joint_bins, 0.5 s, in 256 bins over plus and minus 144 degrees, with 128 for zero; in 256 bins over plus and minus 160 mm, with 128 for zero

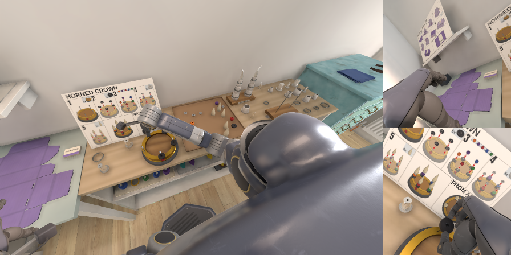R joints 24 40 -57 96 12 -86 49, 550 -94 102, 2 11 -99, 99 -15 0, 16, tips 16 25 107, 17 68 108, 6 45 63, -10 43 56, -22 42 51. L joints -81 29 127 141 22 -66 -44, 400 330 202, 54 17 -83, -79 -24 -56, 96, tips 15 12 123, 21 -106 124, 4 -106 125, -13 -107 122, -28 -104 102. Torso joints 560. Base. Head -37 52. Camera 93 -46 635, 50 -37 -78, -60 -80 0

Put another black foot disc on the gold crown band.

128 127 128 128 128 129 128 3 128 128 128 128 128 128 128 128 128 128 128 128 128 128 128 128 128 128 128 128 128 128 255 128 128 128 128 128 128 128 128 128 128 128 128 128 128 128 128 128 128 128 128 128
